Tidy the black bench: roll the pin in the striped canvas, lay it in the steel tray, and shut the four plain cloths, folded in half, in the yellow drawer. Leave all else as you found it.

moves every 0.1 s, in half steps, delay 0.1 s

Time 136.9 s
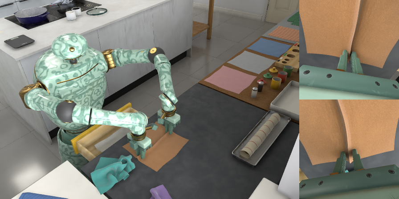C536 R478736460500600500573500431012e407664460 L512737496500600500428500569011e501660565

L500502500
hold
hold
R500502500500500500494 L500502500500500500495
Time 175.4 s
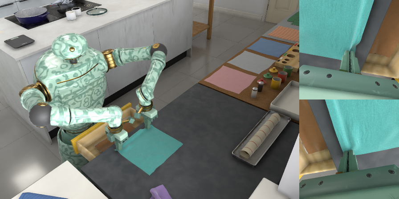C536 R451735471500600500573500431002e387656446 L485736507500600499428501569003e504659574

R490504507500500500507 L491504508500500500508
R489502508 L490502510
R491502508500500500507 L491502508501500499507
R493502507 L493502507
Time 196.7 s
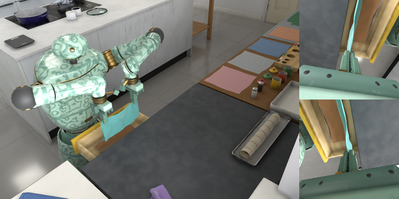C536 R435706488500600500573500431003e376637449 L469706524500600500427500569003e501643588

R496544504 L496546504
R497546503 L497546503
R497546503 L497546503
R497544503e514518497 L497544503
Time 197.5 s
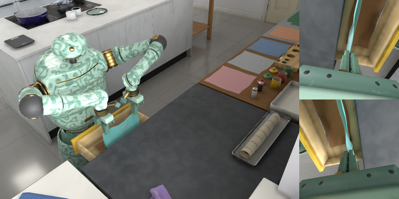C536 R434726489500600500572500431003e381646446 L468726525500600500427500569003e505652585

R499534501 L499536501
R497530503 L497530503
R497526503 L496524504
R496522504 L494522506
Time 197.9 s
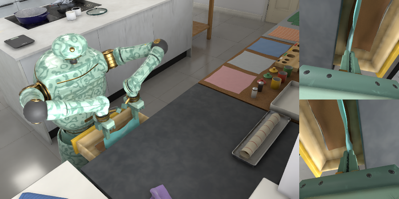C536 R434734489500600500573500431003e383651446 L468734525499600500427500569003e506657583

R493520507 L493520507e500504494
R489522511 L490522510
R486524514 L486526514
R483526517 L481526518
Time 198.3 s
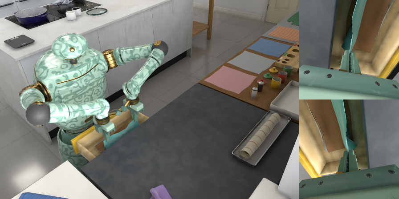C536 R433739491500600500573500431003e385654445 L466739526500600500427500569003e506659582

R480526520 L480526520
R477526520 L480526520
R479526521 L480526520
R479526521 L479526521
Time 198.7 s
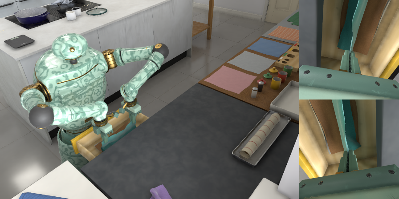C536 R429745494500600499573500431003e387657445 L462745530500600500427500569003e507662581

R479524521 L477524522
R477522520 L477522520
R479518518 L479518518
R479516521 L479516521
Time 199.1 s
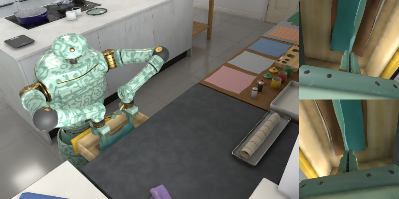C536 R425751499500600499573500431003e389661446 L458751534500600500427500569003e507666579

R479516521 L477514522
R479514521 L477514522
R479512521 L480510520
R483508517e508504503 L484508515
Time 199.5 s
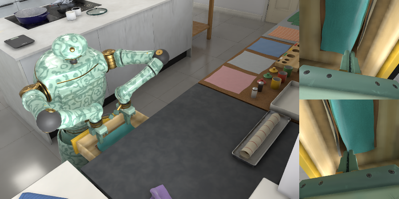C536 R420754503500600499573500431003e392664446 L453754538500600500427500569003e507669577

R489506511e507500504 L489506511
L493502507
hold
hold
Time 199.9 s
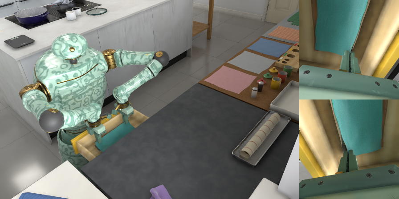C536 R417756506500600499573500431003e393664448 L451755541500600500427500569003e507671576

hold
R500498500501500499519 L500500500500500500519
hold
R499498501500500500500
hold
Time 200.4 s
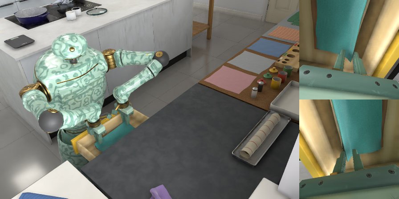C536 R418756506500600500573500431022e393665447 L451756541500600500427500569022e507671576

R497498503 L497496503
R493494504 L493492504
R491486506 L491486506
R491480508 L491482506
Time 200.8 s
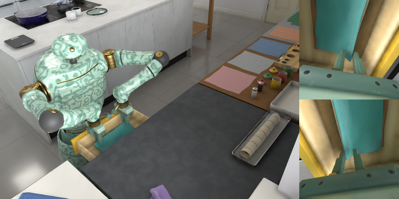C536 R417755506500600500573500431022e393664447 L450755541500600500427500569022e507670576

R494474506 L496474501
R501464499 L503464497
R511452489 L511452492
R517442483 L517440486
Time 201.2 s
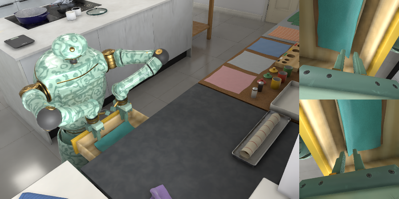C536 R416750507500600500572500431022e391660447 L450749542500600500427500569022e507667577

R521436479 L519436482
R523436478 L521436479
R519446482 L520446480
R514462486 L514460486e494468514
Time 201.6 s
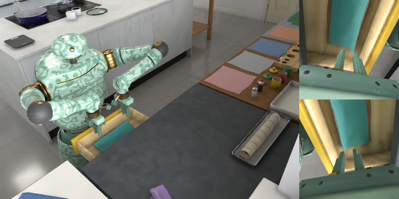C536 R421736502500600500572500431022e385652446 L454736538500600500427500569022e506658583

R509476492 L509476492e496478507
L503490497
hold
hold
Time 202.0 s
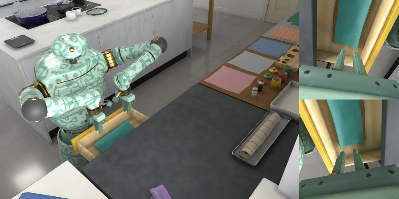C536 R423731500500600500572500431022e382649446 L456731536499600500427500569022e506654585

L499498501
R504492496 L506492497
R513480487 L516480490
R524466476 L530464482500500500503
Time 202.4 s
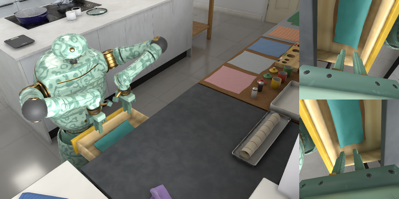C536 R423730500500600500573500431022e382648446 L457730535500600500427500569022e506654585

R534452464 L544450474
R541450454 L554448469
R546460450 L555456471
R547474448497500497500 L553470476
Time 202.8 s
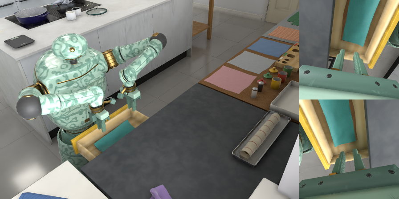C536 R430721493500600500573500431022e378645446 L465721530499600500427500569025e505649590

R549488447492500491500 L548484481499498499500
R550498442487500490500 L544492485499494499503
R553502440487500487500e507498504 L544494488
R557502435486500486500e511500506 L547496488500496500500
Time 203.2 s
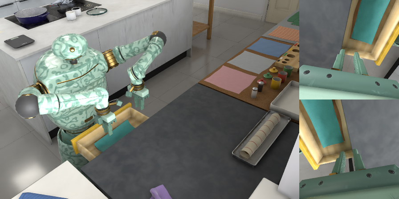C536 R441718481504600496572494431022e378644446 L476716526499600500426500567028e505649592

R560502433486500486500e513504504 L548496489501494499500
R564504428487500487500 L548496492501494499500
R566504424487500487500 L548496492499494499500
R566504424486500486500 L548496492499494499503
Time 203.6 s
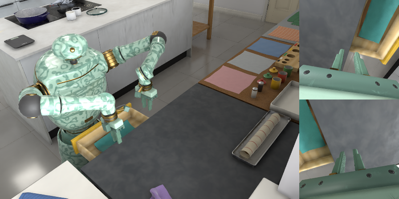C536 R454719466514598487571481432022e381645447 L487716523500600500423499564028e505649593

R567506423487500484500 L547496493
R569506421487500484500 L544496493500496500500
R569506421487500487500 L541496496500494500500
R566504424487500487500 L537498498500494500500
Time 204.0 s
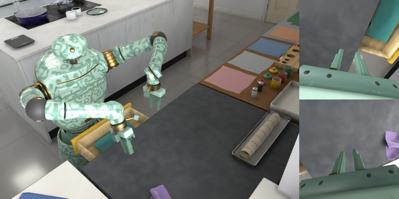C536 R468720449523595478569468435022e386650447 L497715521500600500421500562031e505650593

R566504427486500486500 L534498497499494499500
R564504428486500486500 L528498497499496499503
R560504433486500486500 L524498499501496499500
R556504437487498484500 L518498499501494499500
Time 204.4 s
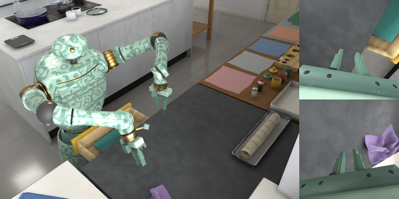C536 R482721433531590470565456438022e393657450 L504715521500600499419500558034e505651594

R553504440487498484500 L510498499500494500500
R549502444486500486500 L506498500
R546500452486500486500
R540500461486500486500
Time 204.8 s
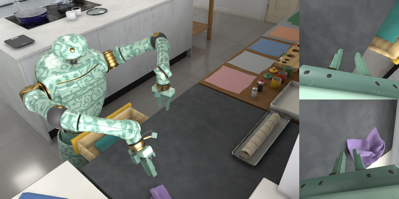C536 R493722420540583462561445443022e400665453 L507715520499600500417500556034e505651593

R531500466487500484500
R524500473489500486500
R517498483487500487500
R510498493489500489500
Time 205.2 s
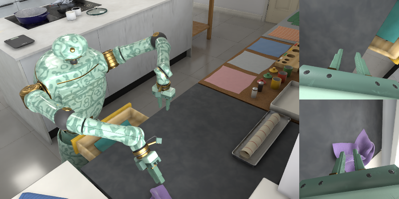C536 R500722412548575455555434448022e404671456 L507715520500600500417500556034e505651593

R503496497
hold
R500498500
hold
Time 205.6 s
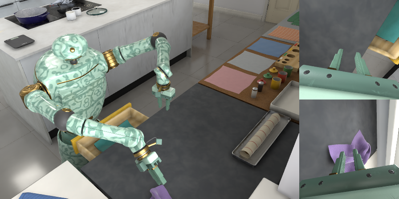C536 R502722411551571451551429451022e404671455 L507715520500600500417500556034e505651593

hold
R503506500
R506514497
R510522493
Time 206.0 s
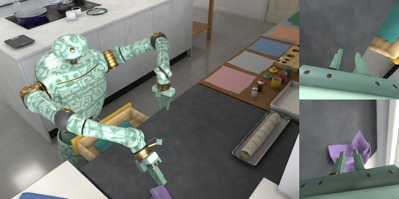C536 R502723410551571451551429451022e404672456 L507715520500600500417500556034e505651593

R513526490
R511528492
R509526494
R504522496
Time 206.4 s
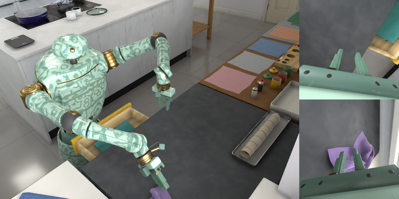C536 R504728409551571451551429451022e409678460 L508715520500600500417500556034e505651593

R500518500
R499512501
R499510501e506508511
Re506506511
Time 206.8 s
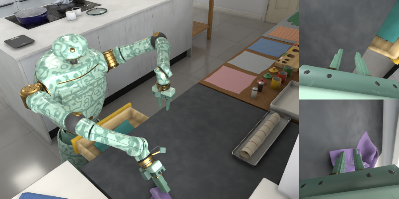C536 R505732408551571451551429451022e410682463 L507715520500600500417500556034e505651593

hold
hold
hold
R496504507500496500500
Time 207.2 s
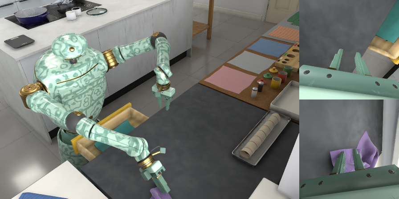C536 R505733408551570451551429451021e411683464 L507715520500600500417500556034e505650593

R490504515500494500500
R481504527501490501500
R474504539501486501500
R468504548501482501500
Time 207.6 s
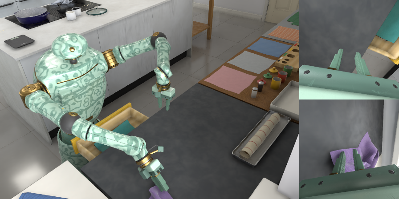C536 R503732411554570453553429454021e406678457 L507715520500600500417500556034e505650593

R464504552501480501500
R466504553501478501500
R468504553501476501500
R468504553501476501500
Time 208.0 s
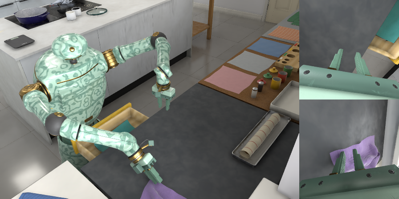C536 R497732421560570461559429462021e395670448 L507715520500600500417500556034e505651593

R468504556501474501500
R468504559501470501500
R467504561501468501500
R468504562501466501500
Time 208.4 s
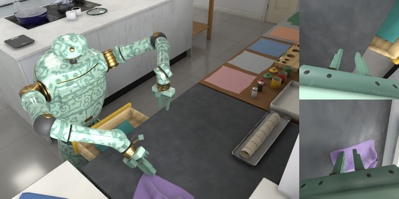C536 R490733434567570475566429476021e385666442 L507715520500600500417500556034e505650593

R468504562501464501500
R468504562503464503500
R467504561503464503500e475486491
R468504556501466501500e480484494
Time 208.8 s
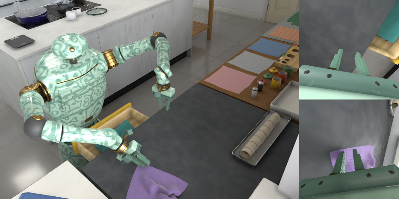C536 R485733445570570490570429491021e380665440 L507715520500600500417500556034e505650593

R471504551501468501500e482486496
R471504548501468501500e484490496
R470504546501468501500e482500493
R470504546501466501500e479512490
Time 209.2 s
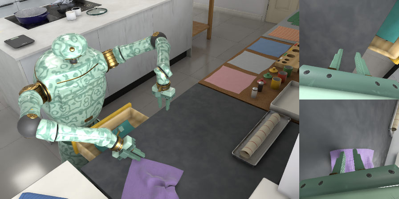C536 R479733455571571507570429508021e375662438 L507714520500600500417500556034e505650593

R471504545501466501500
R470504546501466501500
R470504544501466501500
R471502542501466501500
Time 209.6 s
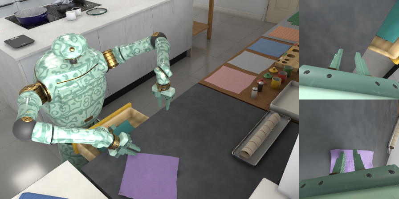C536 R473733464567571523566429524021e371665436 L507714520500600500417500556034e505650593

R471502539500468500500
R474502537500470500500
R476502532501472501500
R480502528501476501500
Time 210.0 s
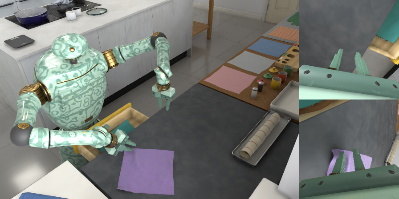C536 R468733472560571538559429539022e367671435 L507715520500600500417500556034e505651593

R483502522501482501500
R486502517501486501500
R491502511
R496502507500496500500
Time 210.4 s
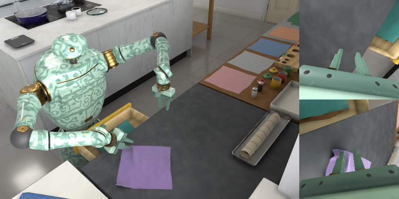C536 R465733476554571546554429546021e367674434 L507714520500600500417500556034e505650593

hold
hold
hold
R500504503499512501500 L503498500
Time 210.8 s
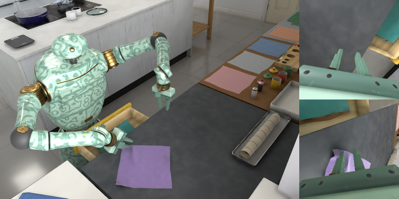C536 R464733477553570547553429547021e367674434 L507715520500600500417500556034e505650593

R506504506499522501500 L507496499500504500500
R513504513500526500500 L511496497500506500500
R517504517501528501500 L516496496500506500503
R520504523501530501500 L521494496500506500500
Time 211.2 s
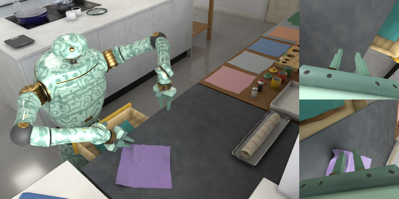C536 R466733478560571538559429538021e368669435 L509714520500600500418500558034e505650592

R522504528500530500500e541466519 L526492495499506499500
R527504533500528500500 L527492493499506499500
R531504534500528500500 L528490492500506500500
R535502536500528500500 L530490490500506500500
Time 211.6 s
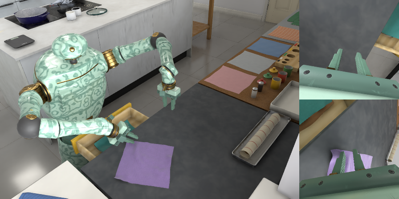C536 R471733484566571525566429525021e376663438 L515712519500600500421500562037e505650591

R536502540500528500500 L531490492500506500500
R538502541499528499500 L530492493500506500500
R536502543499530499500 L526492495500506500503
R535502541500530500500 L523494495499506499500
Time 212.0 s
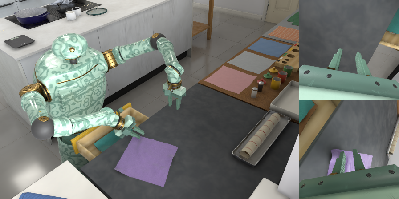C536 R479733492570571511570429512021e386669442 L521711517499600500424500565037e505650588

R535502541500528500500e563504544 L518494496500506497500
R535502539500528500500e562500549 L514496497501506499500
R532502536500528497500e559500551 L509496497500504500500
R528500534500530497500e553502551
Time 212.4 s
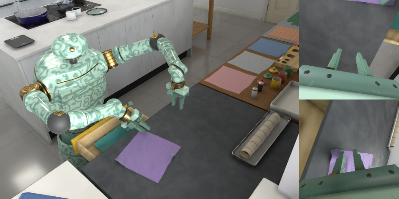C536 R486733501570571497571430497021e399671451 L525710516500600500427500568040e504650586

R524500530500530500500e550498554
R520502526500528500500
R517502520500528500500e539486551
R511500511500528500500e535476553
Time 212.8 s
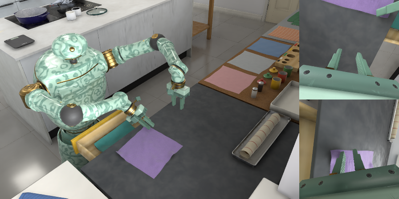C536 R491733507568571482568429482021e409670462 L525709516500600500427500569040e504650585

R507500507500526500500
R503500503500516500500
hold
hold
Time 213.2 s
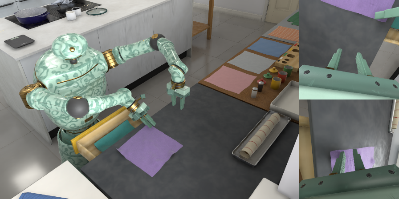C536 R493733508565571472565429472022e414667470 L525709516500600500427500569040e504650585

hold
R499490499500502503500
R497480497501504504500
R497472497503506506500
R497470494503506509503
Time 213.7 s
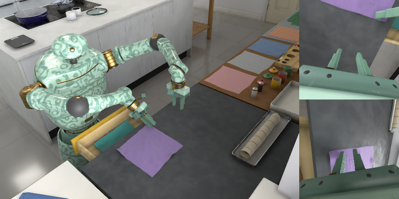C536 R493731508563572472566431470022e414665470 L525710516500600500427500569040e504650586

R493478490506506511500
R490486482510506516500
R486492469513506519500
R481494457513508519503
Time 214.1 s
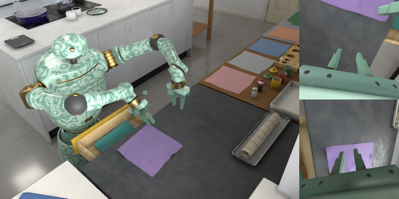C536 R491727505555579473570438464025e413662469 L525709516500600500427500569040e504650586

R476494447511508517500
R475494438511508517500
R474494430513506519500 L493502496
R471496428511506520504 L486508486
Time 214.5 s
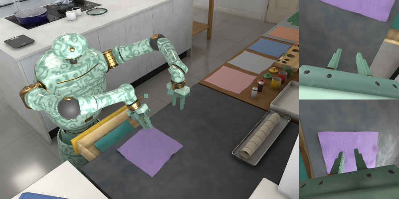C536 R487725494543587477575451455028e408662462 L525709516500600500427500569040e504650586

R470496423511508520500 L475516474500498500500
R470496423513508519500 L465520464
R470496423513508519500 L455526457500498500500
R470496426510508518504 L451528453500496500500
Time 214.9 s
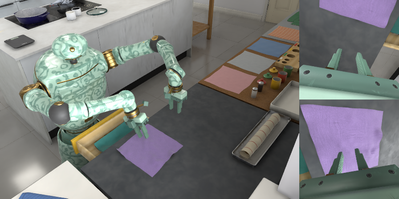C536 R481725478529594484578467447032e400662454 L520713510500600500427500568040e504651581

R472496432510508518500 L450530451
R474496439513508519500 L451530450
R476498447513508519500 L455528454500498500500
R479498456510508518504 L461524460
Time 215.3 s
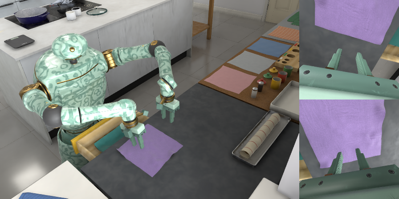C536 R475724463515598491579483441036e396662450 L510720500500600500425500567040e502654572

R483498472510508518500 L471518473499498499500e490506473
R489498483511508517500 L480510483499498499500e493502484
R494498494507504510500 L489504491499498501500e496500490
hold
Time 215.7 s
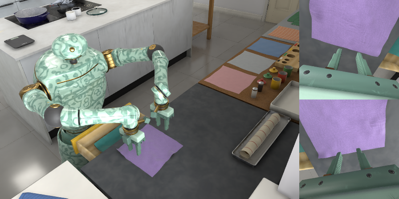C536 R472724455502600499576498435040e398662452 L503724493501600500424500565040e500656565

hold
hold
R499506499 L500506500
R499516499 L499516499
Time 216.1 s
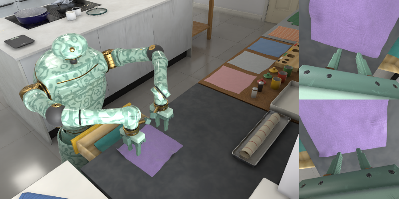C536 R472724455500600500576500435040e399662452 L503724493500600500424500565040e500656565

R500528497500502500500 L499528496
R500534497 L499534496500502500500
R499534499 L499534496
R499528499 L499528496
